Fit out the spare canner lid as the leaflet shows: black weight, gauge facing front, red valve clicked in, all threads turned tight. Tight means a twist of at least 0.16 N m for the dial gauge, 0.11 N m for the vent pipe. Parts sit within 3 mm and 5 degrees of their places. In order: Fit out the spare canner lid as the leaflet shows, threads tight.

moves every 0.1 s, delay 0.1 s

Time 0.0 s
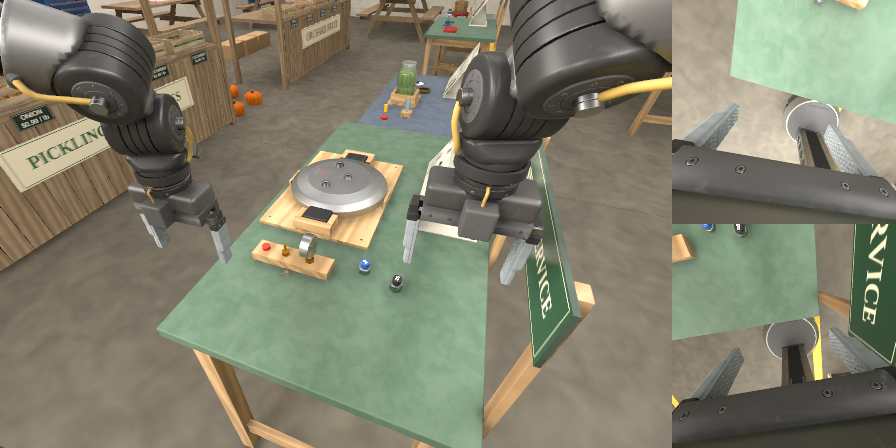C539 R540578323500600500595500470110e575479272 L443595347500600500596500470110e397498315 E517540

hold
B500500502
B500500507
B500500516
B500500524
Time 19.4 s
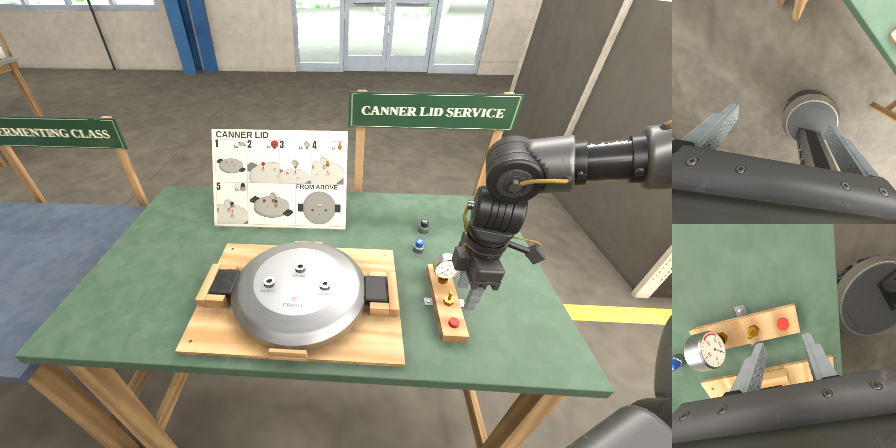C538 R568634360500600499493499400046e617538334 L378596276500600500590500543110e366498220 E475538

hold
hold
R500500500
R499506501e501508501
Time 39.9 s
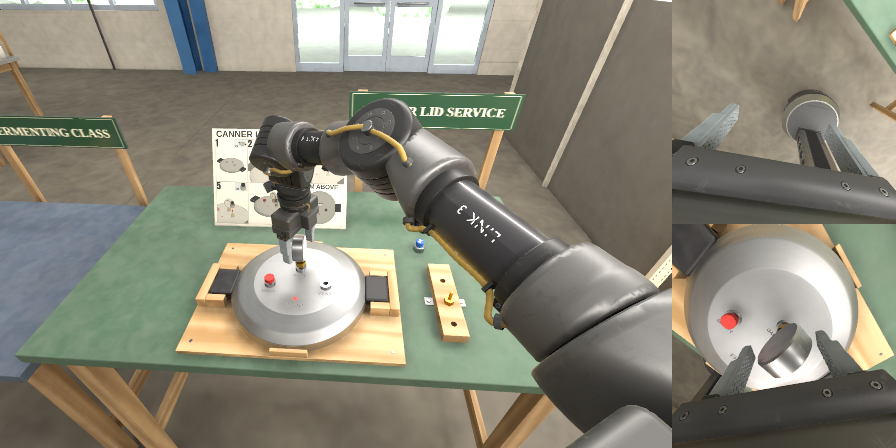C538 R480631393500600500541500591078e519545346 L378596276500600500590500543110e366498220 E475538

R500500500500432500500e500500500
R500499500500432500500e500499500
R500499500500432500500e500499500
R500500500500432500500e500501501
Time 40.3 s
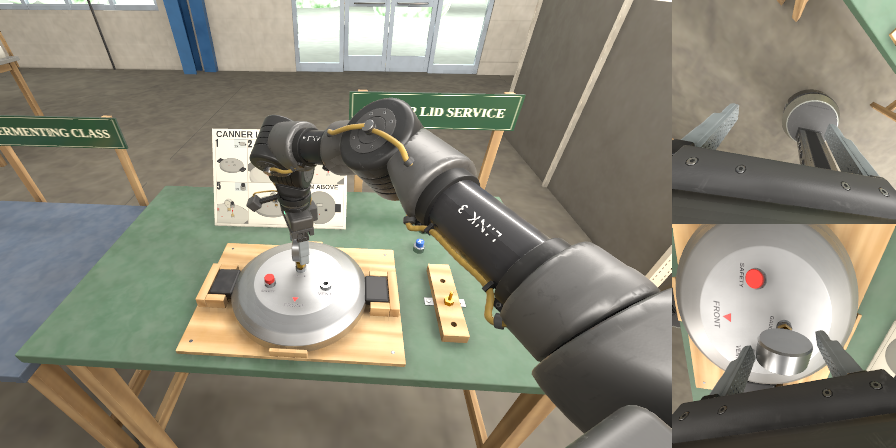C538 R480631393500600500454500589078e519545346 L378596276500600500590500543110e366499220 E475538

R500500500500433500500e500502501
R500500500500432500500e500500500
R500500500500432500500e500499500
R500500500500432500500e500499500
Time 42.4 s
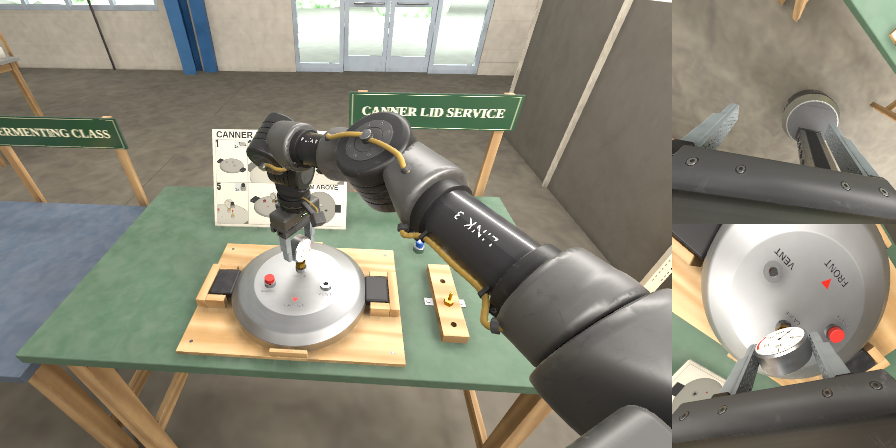C538 R480631393500600500430500428063e517549345 L378596276500600500590500543110e366498220 E475538

R501500500500568500500e502499501
R501500500500568500500e501499500
R501500500500567500500e501500501
R501500500500568500500e501500501
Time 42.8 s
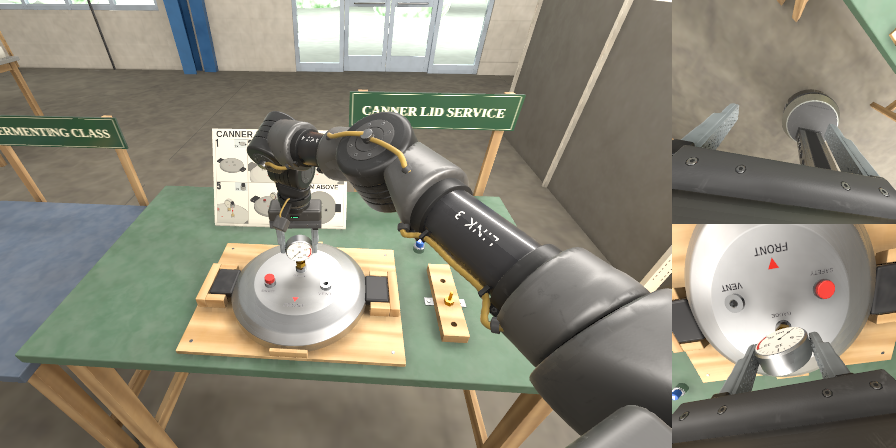C538 R480631393500600500400500510063e518549346 L378596276500600500590500543110e366498220 E475538

R501500499500569500500e501501500
R501500499500568500500e501501500
R500500499500568500500e501499500
R500500499500567500500e500501500
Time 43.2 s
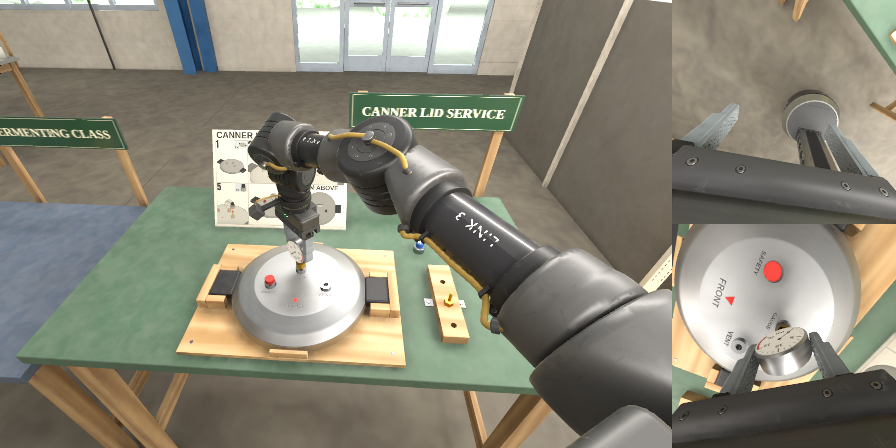C538 R480632393500600500446500584063e518550346 L378596276500600500590500543110e366499220 E475538

R500500499500567500500e500501500
R500500499500568500500e500501500
R500500499500568500500e501499501
R500500499500568500500e500501500
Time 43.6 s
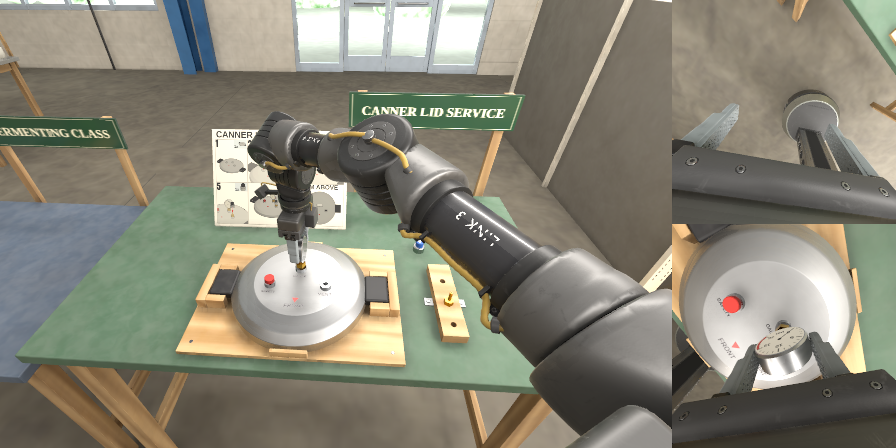C538 R480632393500600500532500595063e518549346 L378596276500600500590500543110e366498220 E475538

R500500499500568500500e500501499
R500500499500569500500e499501499
R499500500500566500500e498499499
R499500500500555500500
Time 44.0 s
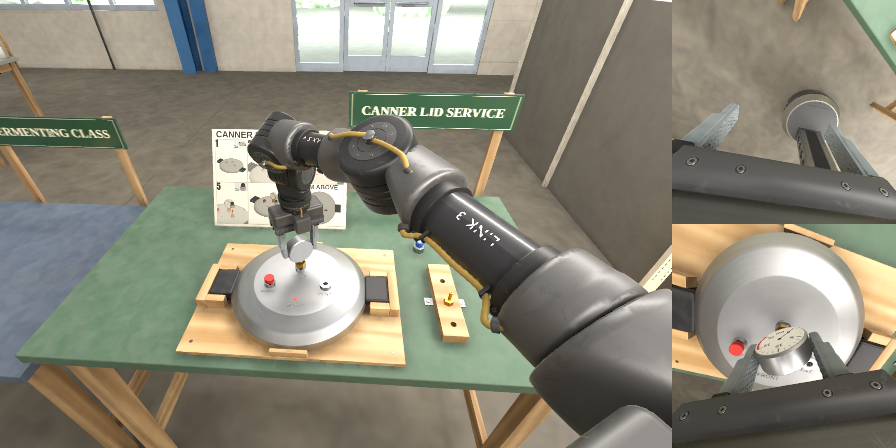C538 R480632393500600500594500534063e518550346 L378596276500600500590500543110e366499220 E475538

R499500500500541500515
R499500500500524500500
hold
hold
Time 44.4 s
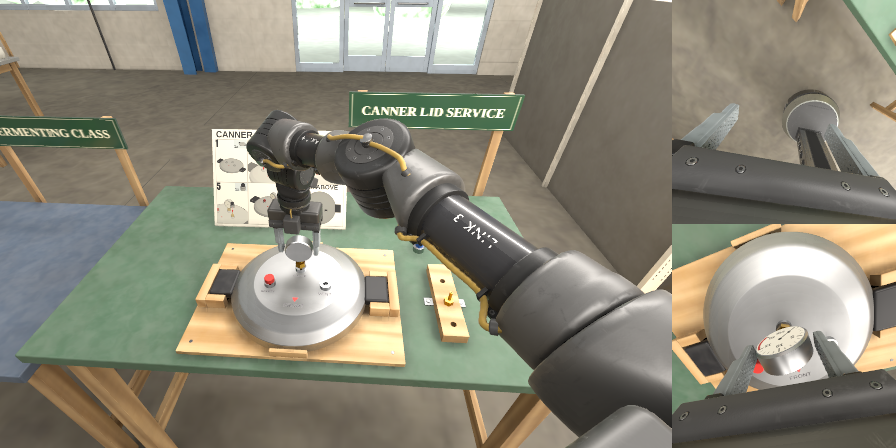C538 R480632393500600500599500485078e517551345 L378596276500600500590500543110e366498220 E475538

hold
hold
hold
R501500500500475500500
R500500500500450500500
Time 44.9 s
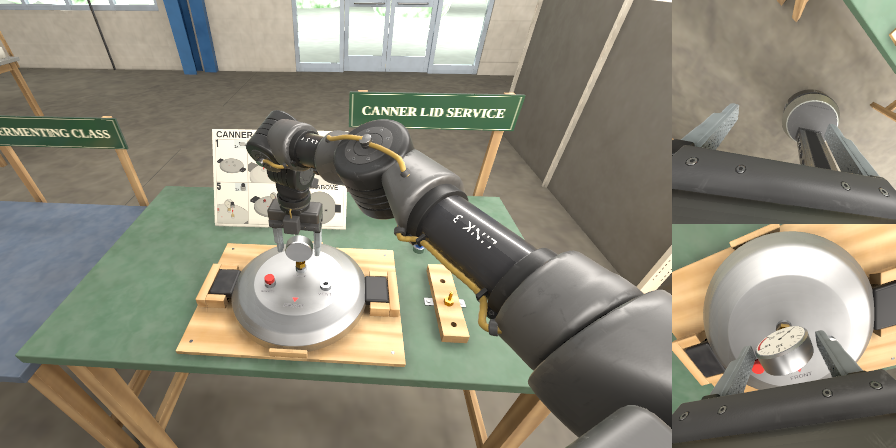C538 R480632393500600500600500493078e517551345 L378596276500600500590500543110e366498220 E475538

R501499500500434500500
R500499500500433500500
R501500500500432500500
R500500500500432500500e502494501
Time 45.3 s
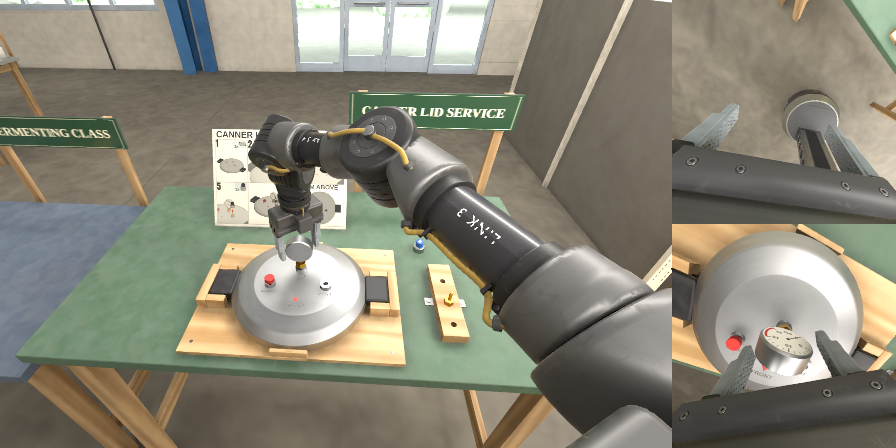C538 R480631393500600500577500564078e518547346 L378596276500600500590500543110e366498220 E475538

R500500500500432500500
R500499500500432500500e500500500
R500499500500432500500e499499499
R500500499500432500500e499503499
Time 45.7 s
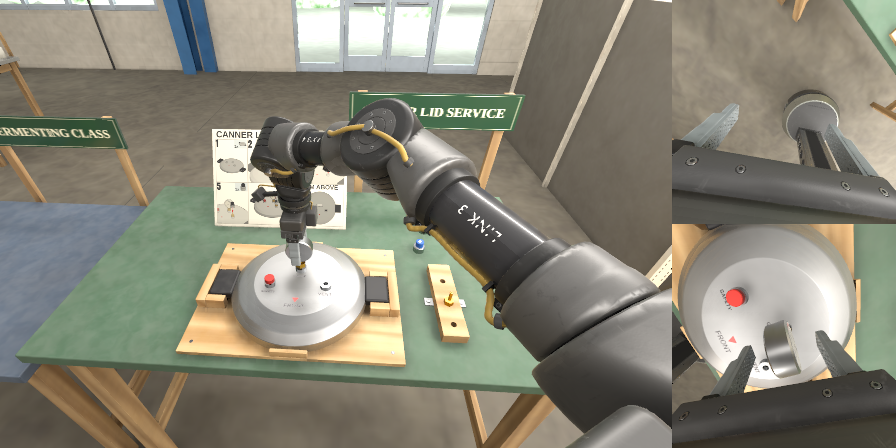C538 R480631393500600500497500600078e519545346 L378596276500600500590500543110e366498220 E475538

R500500500500433500500e499501500
R500500500500432500500e500500501
R500500500500432500500e500500501
R500500500500432500500e499500500
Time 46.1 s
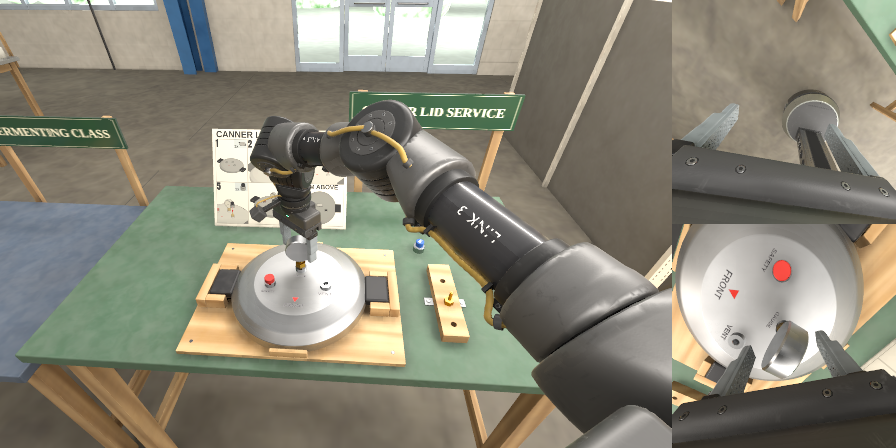C538 R480631393500600500414500551078e519545346 L378596276500600500590500543110e366498220 E475538

R500500500500432500500e500500501
R500500500500432500500e500499501
R500500500500432500500e501500502
R500500500500433500490e500501501
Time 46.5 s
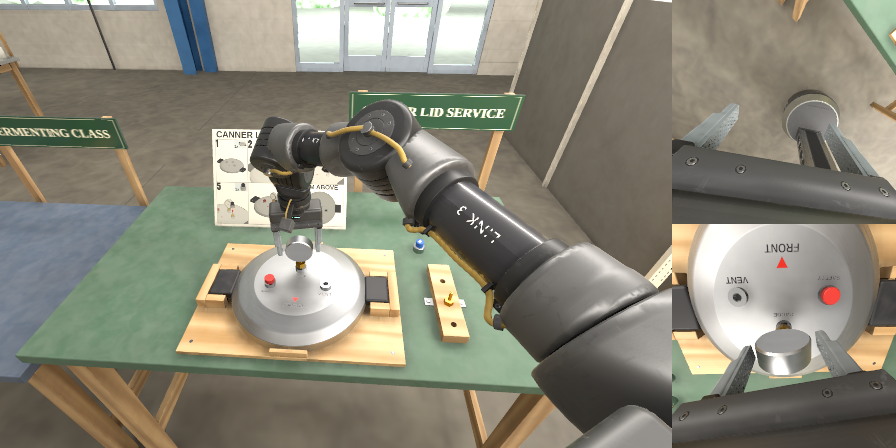C538 R480632393500600500403500475078e519545346 L378596276500600500590500543110e366498220 E475538

R500500500500432500500e500501501
R500499500500434500470e501498501
R501500500500445500500e501501501
R501500500500458500460
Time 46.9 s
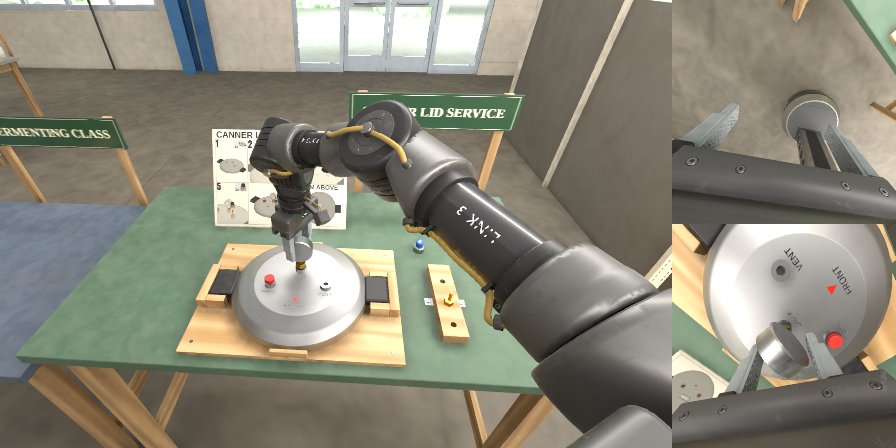C538 R480632393500600500458500409047e519545346 L378596276500600500590500543110e366498220 E475538

R500500500500477500460
R500500500500490500468
hold
R500500500500504500500
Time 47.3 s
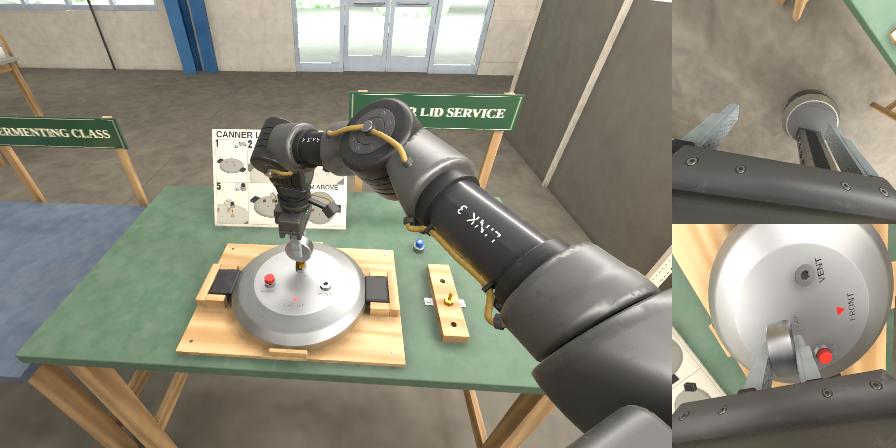C538 R480632393500600500485500401025e519545346 L378596276500600500590500543110e366498220 E475538

R500500500500525500500
R500500500500549500500
R500500500500564500500
R500500500500568500500e497508500
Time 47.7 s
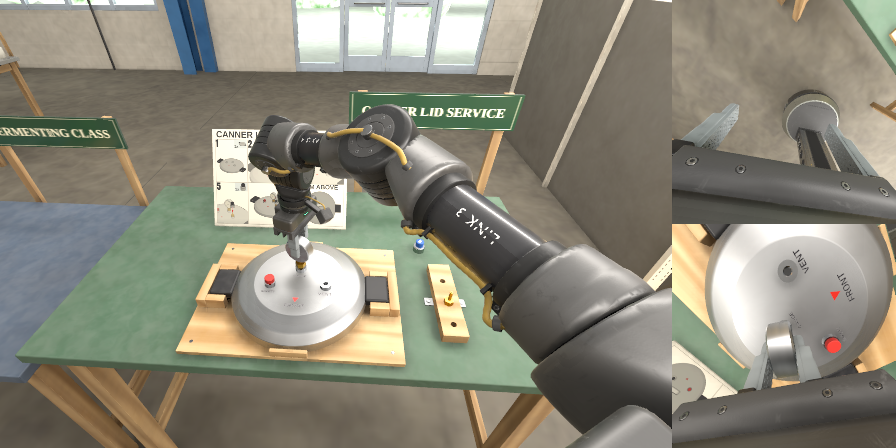C538 R480632393500600500447500415025e518547346 L378596276500600500590500543110e366498220 E475538

R500500500500568500500
R500500500500568500500e500500500
R500500500500568500500e501499501
R500500500500567500500e502497501
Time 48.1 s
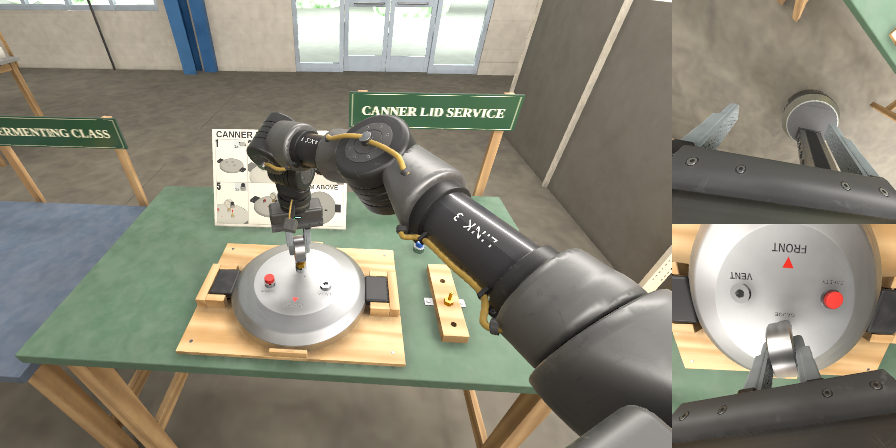C538 R480632393500600500401500488025e517550345 L378596276500600500590500543110e366498220 E475538

R500500500500568500500
R500500500500568500500e500502501
R500500500500568500500e501500501
R500500500500567500500e502498502
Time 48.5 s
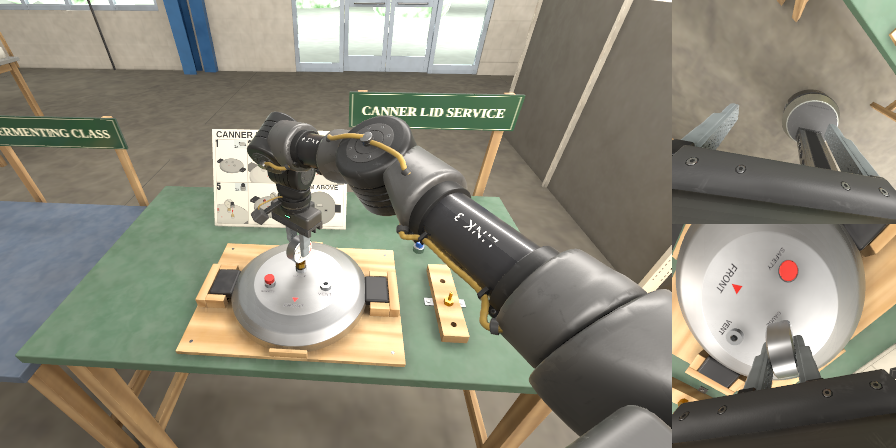C538 R480632393500600500429500570025e517550345 L378596276500600500590500543110e366498220 E475538

R500500500500568500500e501499500
R500500500500568500500e500501500
R500500500500569500500e500500498
R500500500500568500500e500500499
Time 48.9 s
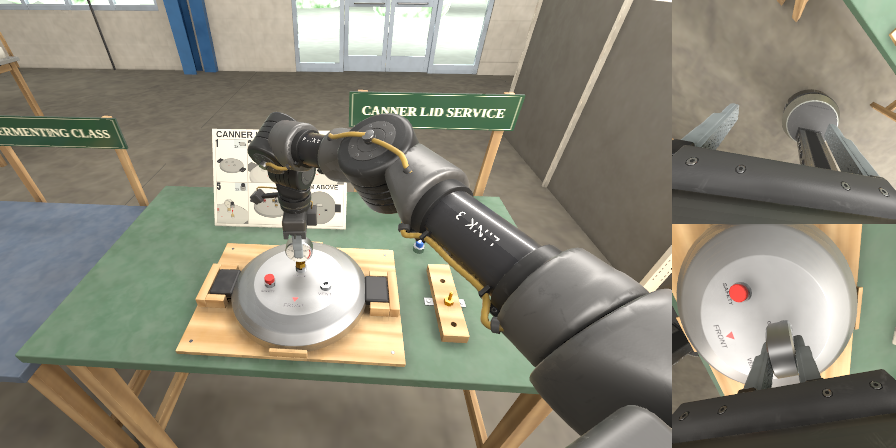C538 R480632393500600500510500599025e518549346 L378596276500600500590500543110e366498220 E475538

R500500500500567500500e501498500
R500500500500568500500e500500500
R500500500500568500500e499501498
R500500500500567500500e498503499
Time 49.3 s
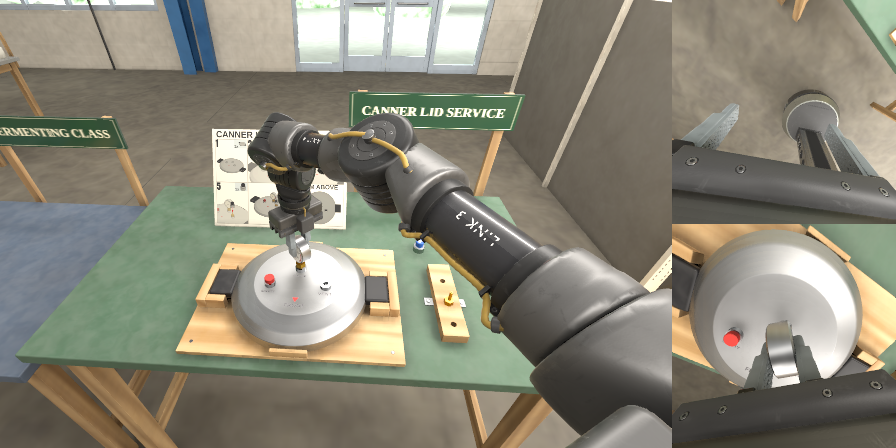C538 R480632393500600500584500555025e518549346 L378596276500600500590500543110e366498220 E475538

R500500500500556500500
R500500500500543500540
R500500500500524500540
R500500500500510500540
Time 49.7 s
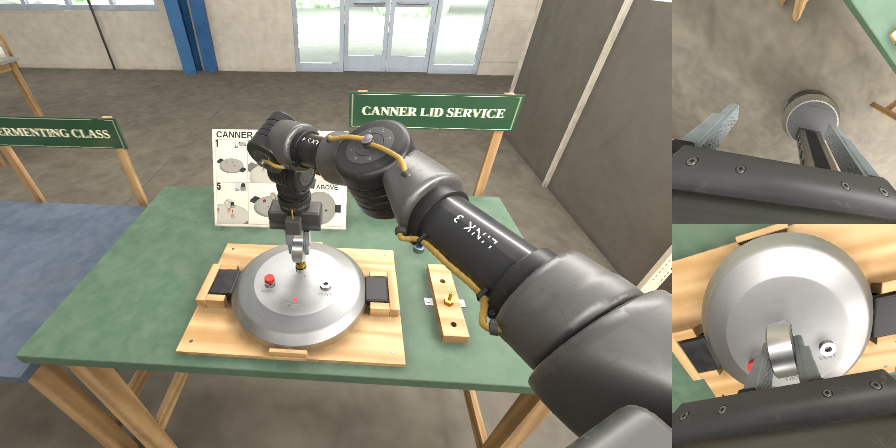C538 R480632393500600500599500489031e517551345 L378596276500600500590500543110e366498220 E475538

R501500499500501500540
hold
hold
hold
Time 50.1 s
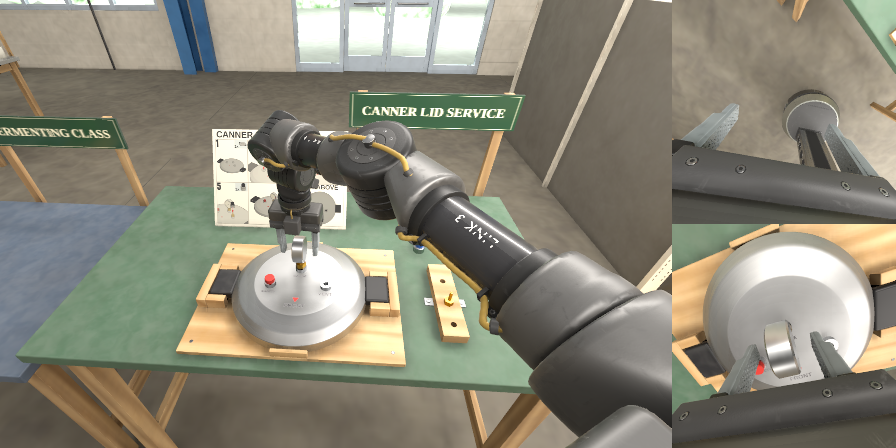C538 R480632393500600500599500485072e517551345 L378596276500600500590500543110e366498220 E475538

hold
R499500500500496500500
R499500500500476500500
R500499500500452500500e505489500
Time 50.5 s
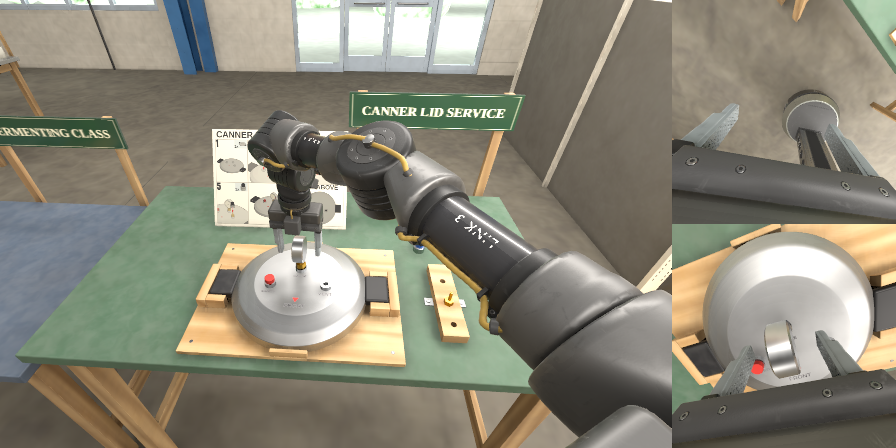C538 R480632393500600500599500489078e517551345 L378596276500600500590500543110e366498220 E475538

R501499500500436500500
R501499500500433500500
R500500500500433500500
R500500500500433500500e501494500
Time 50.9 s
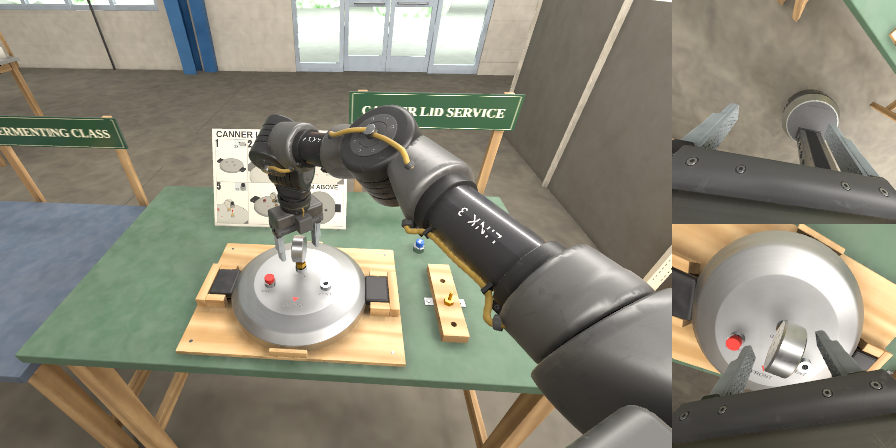C538 R480631393500600500576500565078e519547346 L378596276500600500590500543110e366498220 E475538

R500500500500432500500e500499500
R500500500500432500500e500499500
R500500500500432500500e500500501
R500500500500432500500e499500500
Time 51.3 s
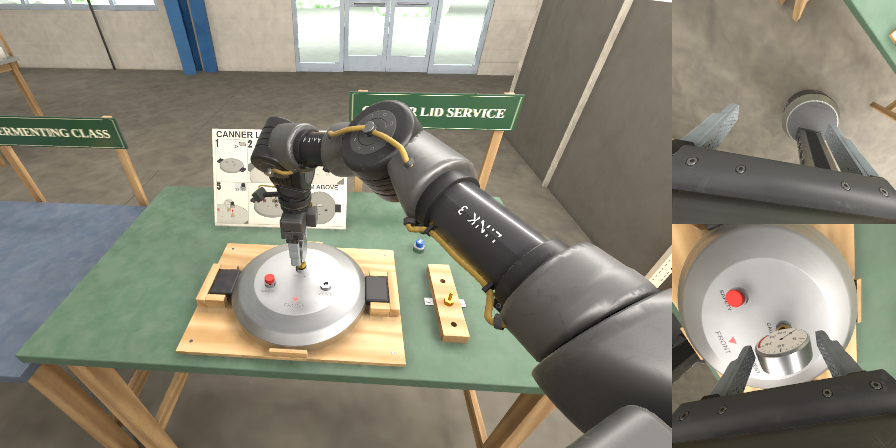C538 R480632393500600500497500600078e519545346 L378596276500600500590500543110e366498220 E475538

R500500500500433500500e499500500
R500500500500432500500e499500500
R500499500500432500500e500500501
R500500500500432500500e499501500
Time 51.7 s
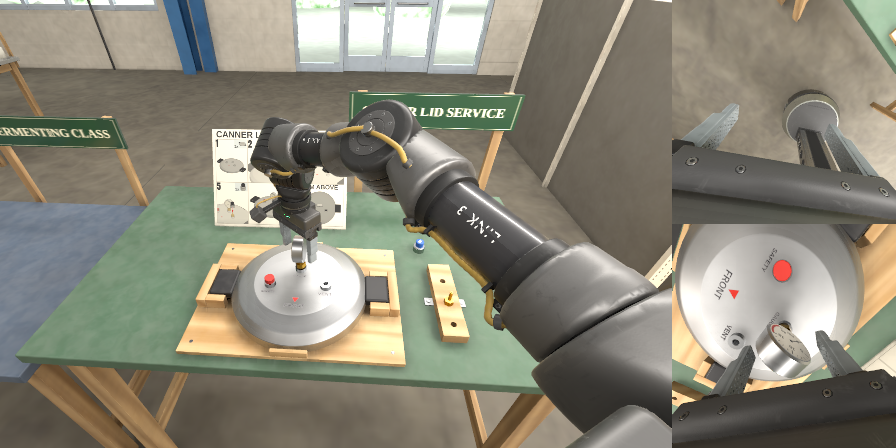C538 R480632393500600500420500561078e519545346 L378596276500600500590500543110e366498220 E475538

R500500500501432500500e501500500
R500500500500432500500e500499501
R500500500500432500500e500499500
R500499500500432500500e500501501
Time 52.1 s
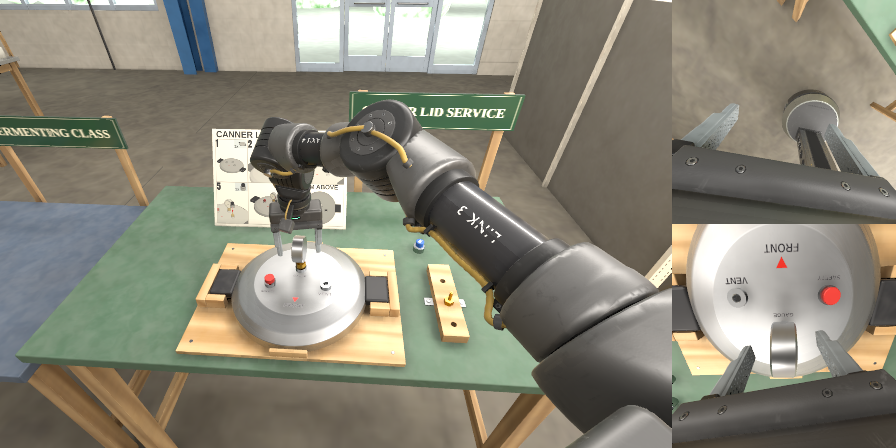C538 R480632393500600500407500464078e519545346 L378596276500600500590500543110e366498220 E475538

R500499500500432500500e501502502
R501500500500434500500
R501501500500445500500e500499499
R500499500500458500460e500502501
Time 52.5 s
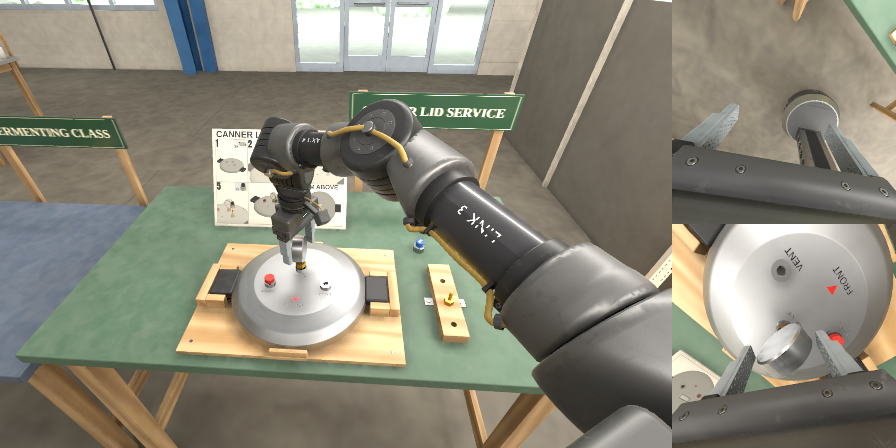C538 R480632393500600500458500409078e519545346 L378596276500600500590500543110e366498220 E475538

R500500499500476500460
R500500500500490500460
hold
R500500499500500500460
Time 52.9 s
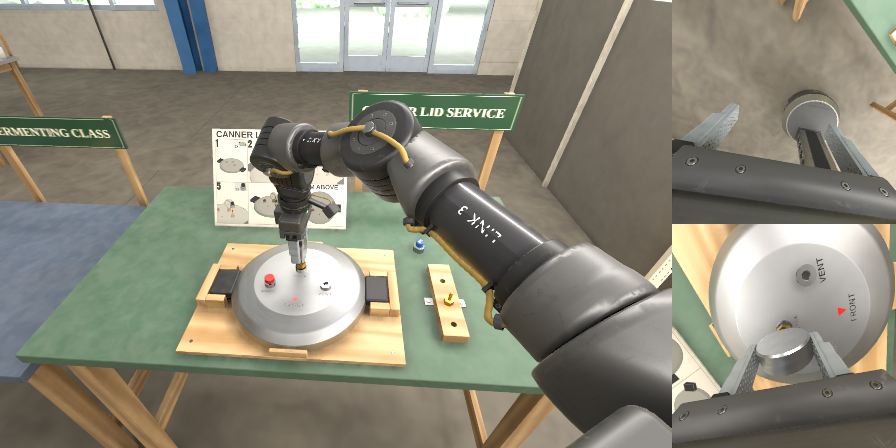C538 R480632393500600500485500401063e519545346 L378596276500600500590500543110e366498220 E475538

R500500499500500500490
R500500499500500500490
R500500499500500500490
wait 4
R499500500500525500500
R499500500500550500500
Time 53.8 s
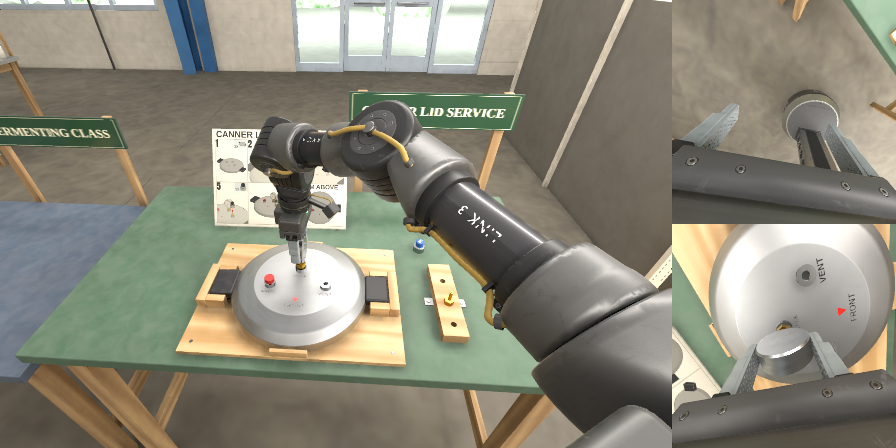C538 R480632393500600500485500401062e519545346 L378596276500600500590500543110e366498220 E475538

R500500500500567500500
R500500500500569501500e499508500
R500500500500569501500e502502501
R499500500500568500500e501497501
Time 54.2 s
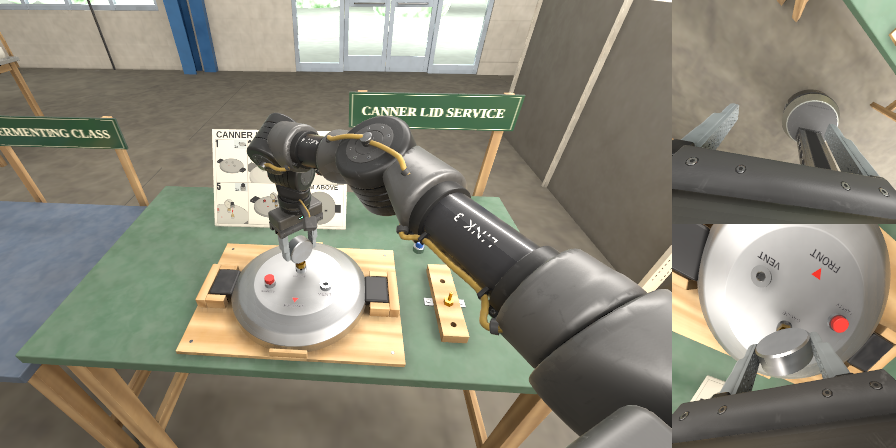C538 R480633393500600500416500446062e517550345 L378596276500600500590500543110e366499221 E475538

R499500500500568500500
R499500500500568500500e500499500
R500500500500568500500
R500500500500568500500e501497501
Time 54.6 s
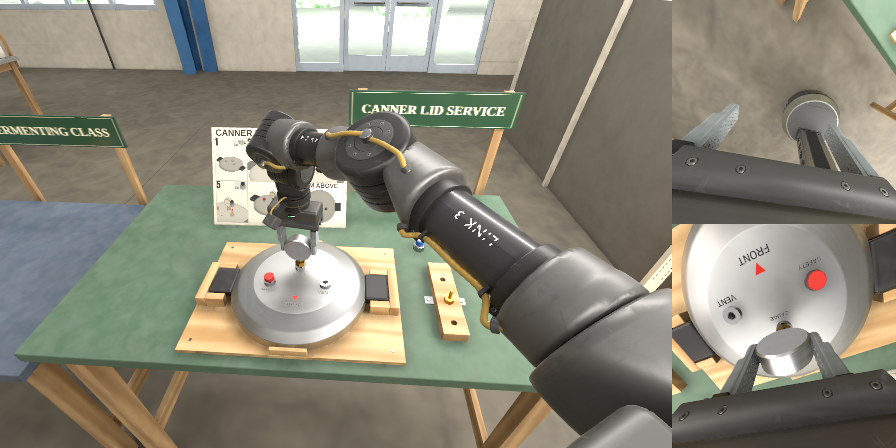C538 R480631393500600500405500532062e517549345 L378594276500600500590500543110e366498220 E475538

R500500501500567500500e500499500
R500500501500568500500e500498501
R500500501500568500500e499501501
R500500501500569500500e500500500
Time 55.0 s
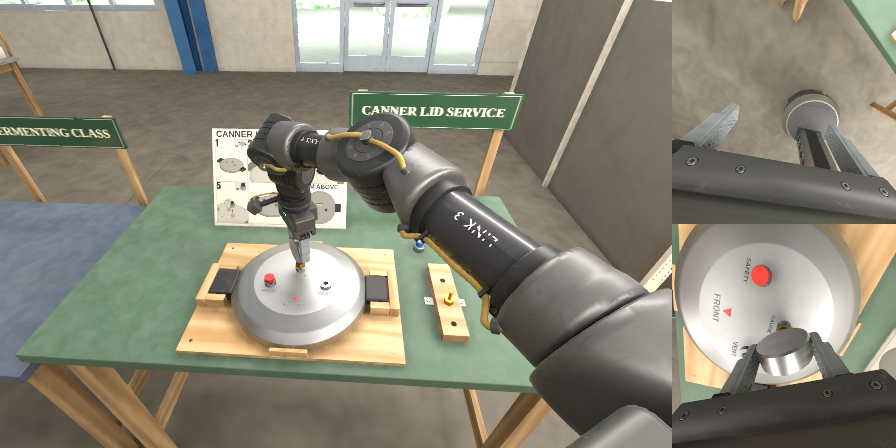C537 R480632393500600500466500594062e517549346 L378595276500600500590500543110e366498221 E475538

R500500501500568500500e500500500
R500500500500568500500e501501501
R500500500500568500500e501501500
R500500500500568500500e501500499
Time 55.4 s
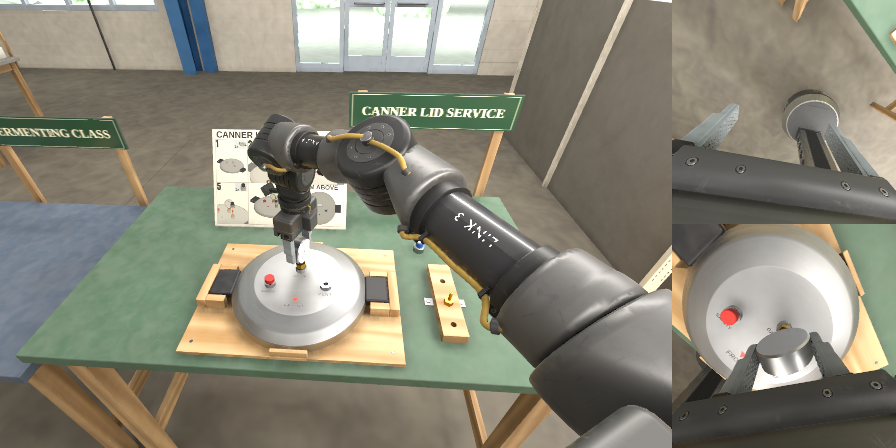C538 R480632393500600500552500585062e517549346 L378596276500600500590500543110e366498221 E475538

R501500500500568500500e500502500
R501500500500566500500e499503499
R501500500500556500500e498504499
R500500500500542500515 Le501502499
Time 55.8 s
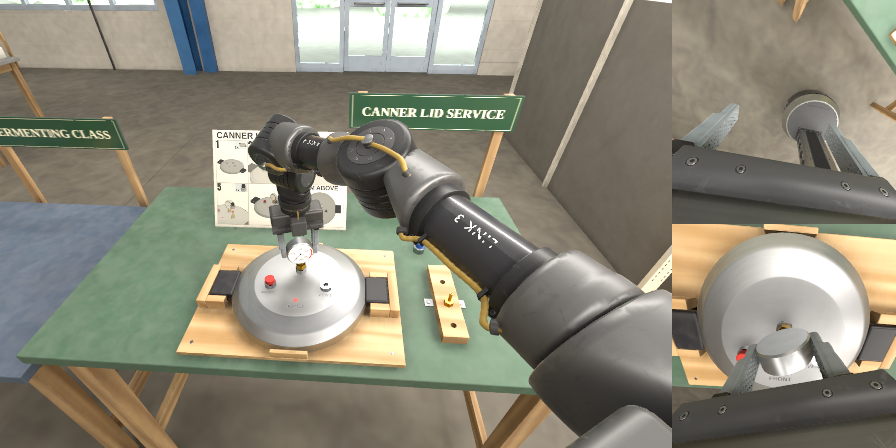C538 R480633393500600500599500514062e517551345 L378597276500600500590500543110e366499221 E475538

R500500500500524500500
Re500501499
R501499500
R501499500500495500500
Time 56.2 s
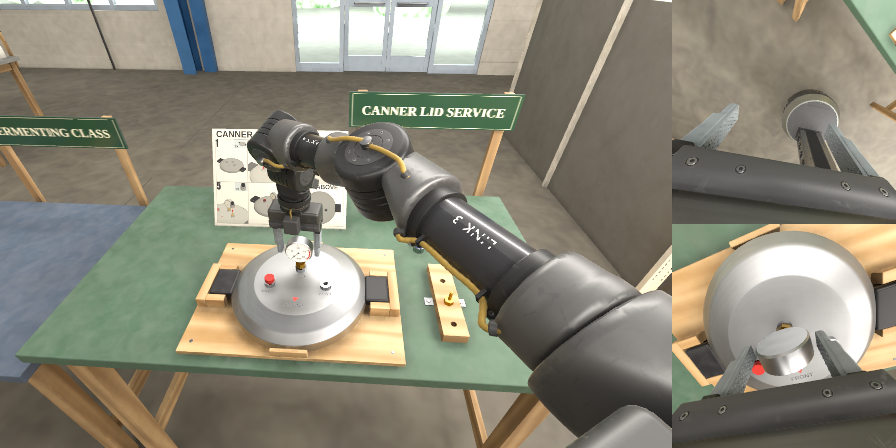C538 R480632393500600500599500485077e517551345 L378596276500600500590500543110e366498220 E475538

R500500500500475500500
R500500500500451500500
R500500499500436500500
R500499500500432500500
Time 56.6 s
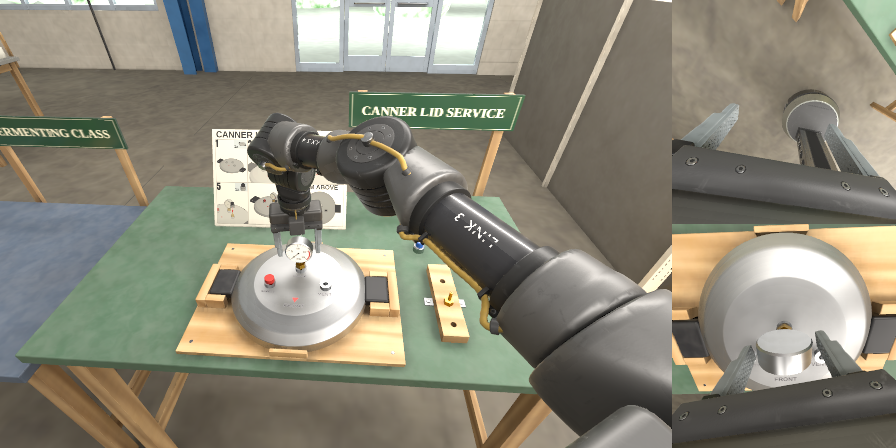C538 R480632393500600500597500525077e517550346 L378596276500600500590500543110e366498220 E475538

R500500499500432500500
R500500500500432500500e501493500
R501500500500432500500e501497500
R500500500500433500500e500500501
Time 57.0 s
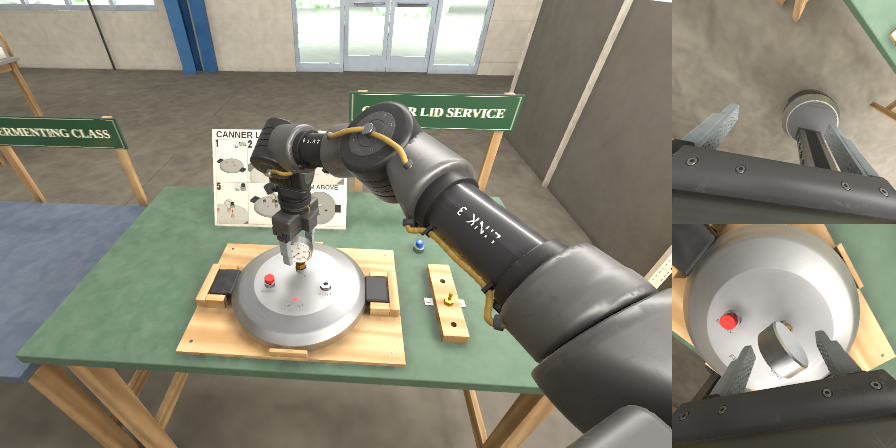C537 R480632393500600500541500591077e519546346 L378596276500600500590500543110e366498221 E475538

R500499500500432500500e499500500
R500500500500432500500e499501501
R500500500500433500500e500499501
R500500500501433500500e502499501
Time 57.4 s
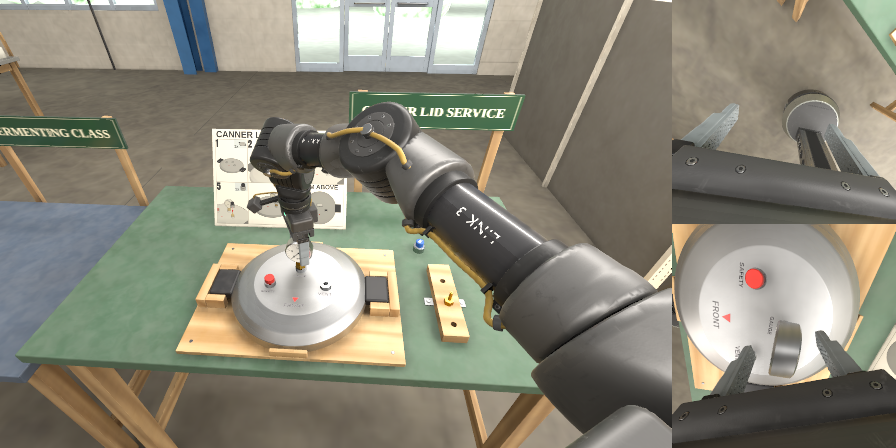C538 R480632393500600500454500589077e519546346 L378596276500600500590500543110e366498220 E475538

R500500500501432500500e501501500
R500499500500431500500e499502500
R501500500500432500500e500500499
R500500500500432500500e500497499
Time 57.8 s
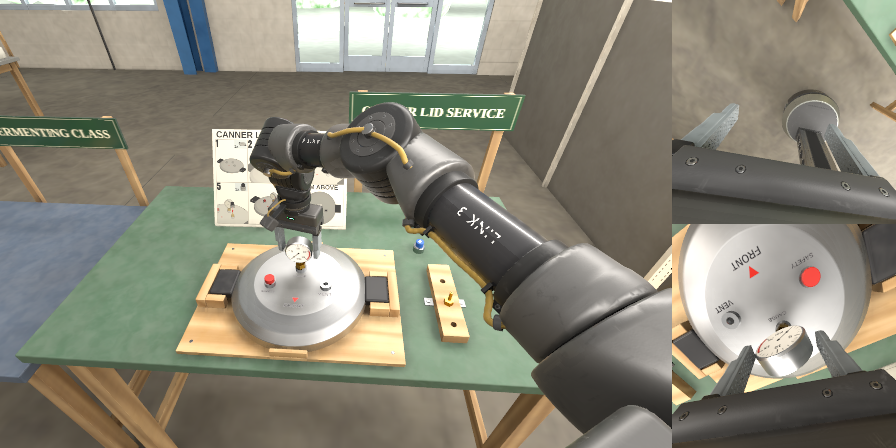C538 R480632393500600500402500519077e519546346 L378596276500600500590500543110e366498220 E475538

R500500500500432500500e501499501
R500500499500432500490e501501501
R500499500500432500500e500500500
R500499500500435500468e500499500
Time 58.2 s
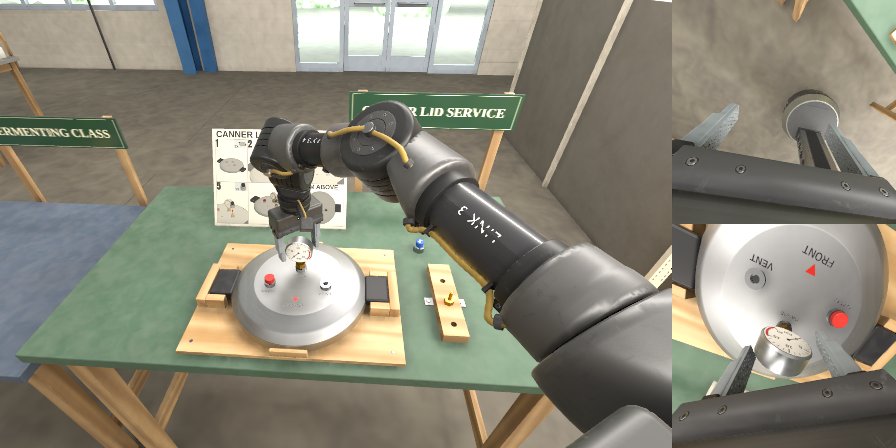C538 R480632393500600500424500435077e519546346 L378596276500600500590500543110e366498220 E475538

R500500500500445500500
R500500500500458500460e500502501
R501500500500476500460
R500500500500490500468
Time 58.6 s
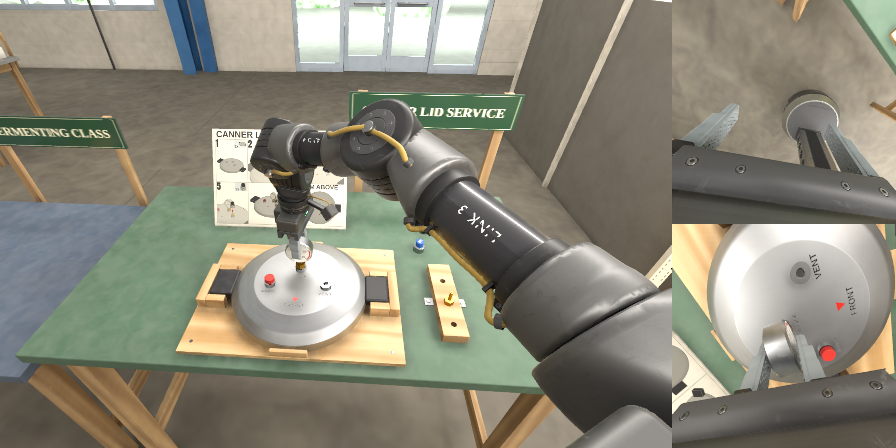C538 R480632393500600500484500401025e519546346 L378596276500600500590500543110e366498220 E475538

hold
R500500500500504500500
R500500500500525500500
R500500500500549500500
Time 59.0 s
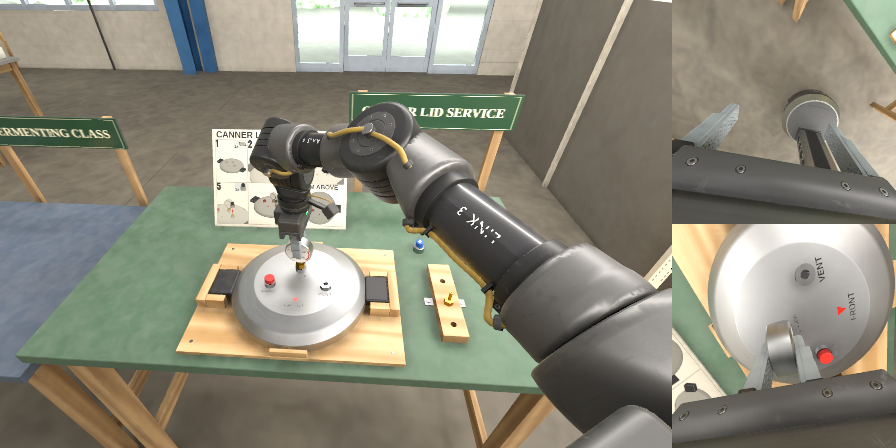C538 R480632393500600500482500402025e519546346 L378596276500600500590500543110e366498221 E475538

R500500500500564500500
R500500500500568500500e496507499
R500500500500568500500e499501500
R500500500500568500500
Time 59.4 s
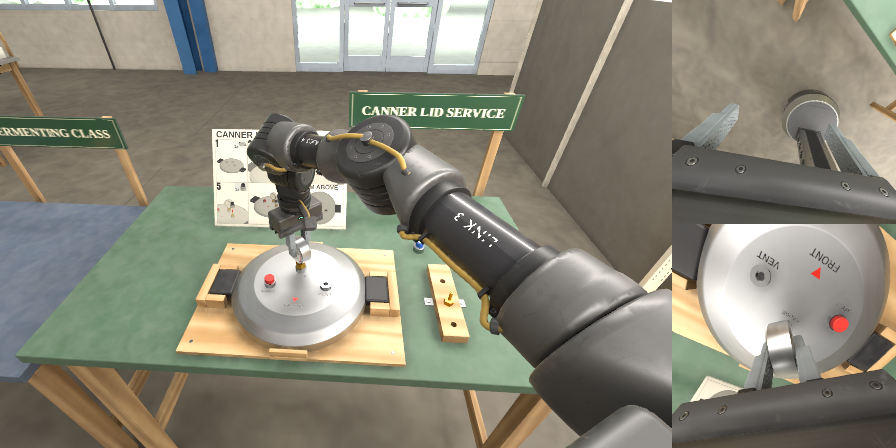C538 R480632393500600500416500446025e517550345 L378596276500600500590500543110e366498220 E475538

R500500500500568500500e499501500
R500500500500567500500e501498501
R500500500500568500500
R500500500500568500500e500500500
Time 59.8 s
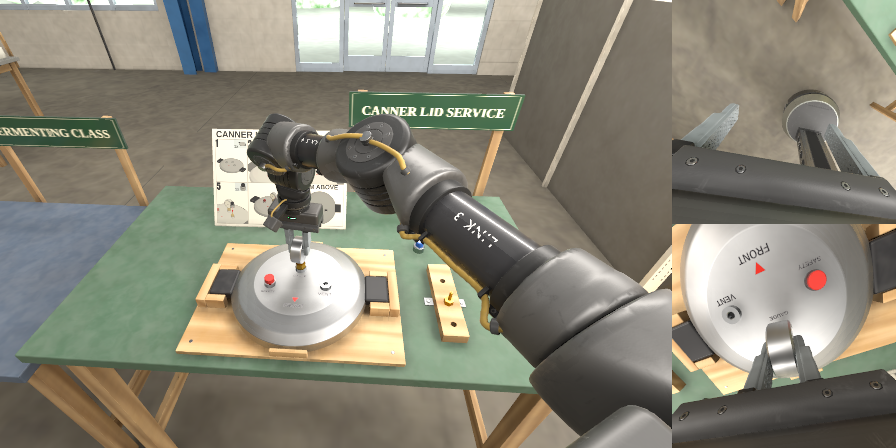C537 R480632393500600500405500532025e517549346 L378595276500600500590500543110e366498220 E475538

R500500500500568500500e501499502
R500500500500568500500e501498501
R500500500500568500500e500501500
R500500500500569500500e501499500
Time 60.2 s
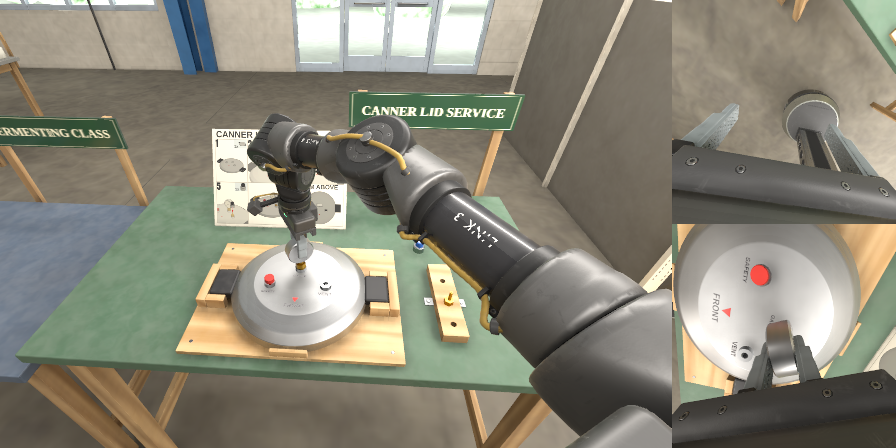C538 R480632393500600500466500594025e517550346 L378596276500600500590500543110e366498220 E475538

R500500500500568500500e501499499
R500500500500569500500e501500501
R500500500500568500500e501500501
R500500500500568500500e500502500
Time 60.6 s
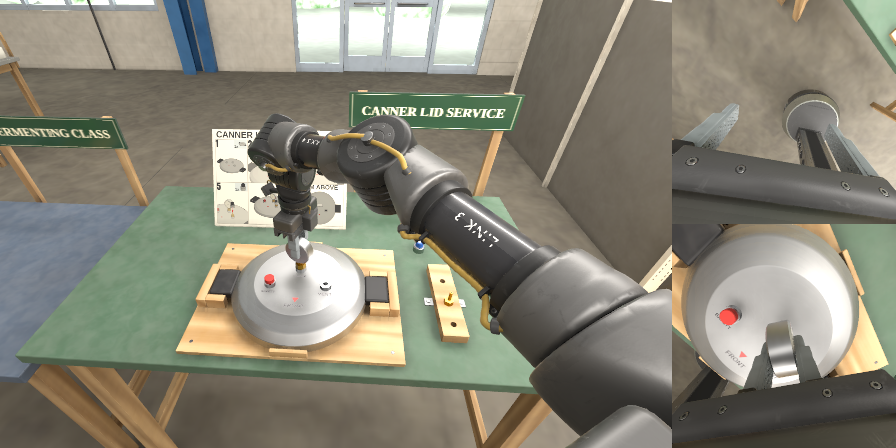C537 R480632393500600500553500585025e518549346 L378596276500600500590500543110e366498221 E475538

R500500500500567500500e500500499
R500500500500566500500e498503499
R500500500500556500500
R500500500500542500540
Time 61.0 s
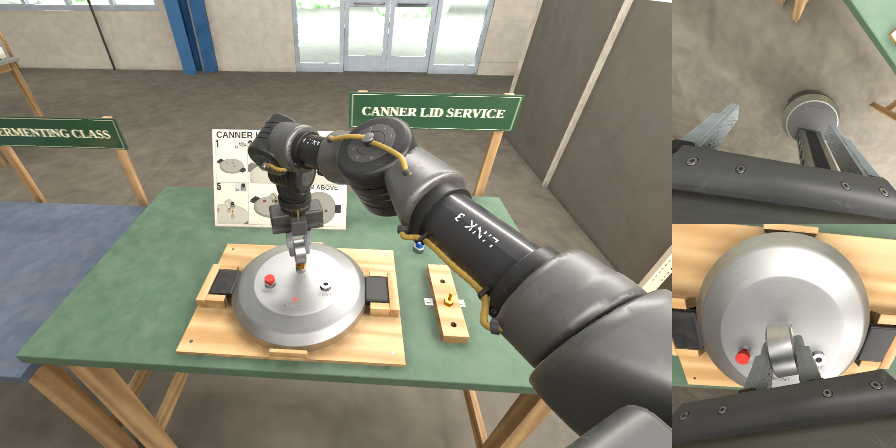C538 R480633393500600500599500515025e517550346 L378596276500600500590500543110e366499221 E475538

R500500500500524500540
R500500500500510500540
R500500500500502500540
R500500500500500500531
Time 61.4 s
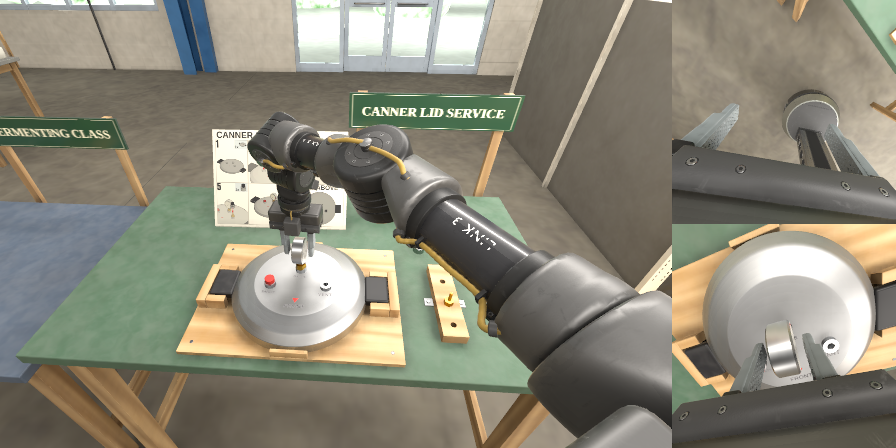C538 R480633393500600500599500485054e516552345 L378596276500600500590500543110e366499221 E475538

hold
hold
hold
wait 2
R501500500500476500500e506494502
